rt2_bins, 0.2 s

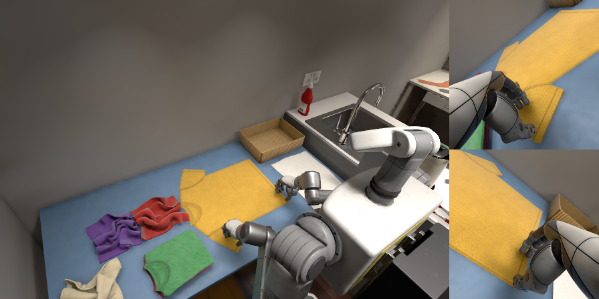R 455 -171 40, 0 0 -100, 100 0 0, 42, tips 14 21 134, 25 80 135, 6 79 135, -11 79 131. L 373 173 42, 0 0 -100, -100 1 0, 37, tips 14 -24 134, 25 -77 135, 6 -78 135, -11 -78 131. Base. Camera -95 582 1081, 62 -43 -66, -53 -85 5

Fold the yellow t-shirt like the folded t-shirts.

0 128 128 127 128 128 128 165 128 129 128 128 127 128 128 128 128 128 128 128 127 128 126 129 128 129 173 128 131 129 128 127 128 128 129 128 128 128 128 128 128 128
